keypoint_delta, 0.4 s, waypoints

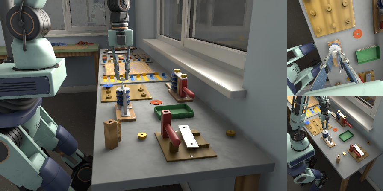R -93 239 967, 1 100 0, 99 -1 17, 23. Base. Camera 384, 0 33 95, 100 1 0

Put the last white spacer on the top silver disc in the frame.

R499503501504500502494500500 B500500500
